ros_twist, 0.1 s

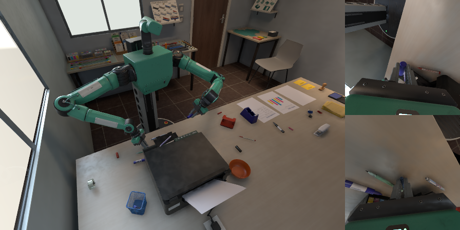R 442 -316 15, 34 27 -90, -63 78 0, 9. L 508 53 151, -38 -42 -83, 91 0 -42, 17. Base. Camera 1121 -572 927, -60 44 -67, 61 79 -2

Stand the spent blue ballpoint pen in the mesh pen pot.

right_twist: {linear: {x: -0.095, y: -0.076, z: 0.005}, angular: {x: 0.00, y: 0.00, z: 0.00}}
right_gripper: {position: 0.000}
left_twist: {linear: {x: 0.000, y: 0.000, z: 0.000}, angular: {x: 0.00, y: 0.00, z: 0.00}}
left_gripper: {position: 0.009}
cmd_vel: {linear: {x: 0.000, y: 0.000}, angular: {z: 0.00}}
